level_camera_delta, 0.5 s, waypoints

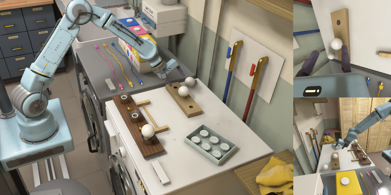R 111 741 1066, 56 82 -11, -78 47 -41, 64. Base. Camera 883, 0 61 79, 100 0 0

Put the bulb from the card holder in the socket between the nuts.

R534499520437416504500 B500500500
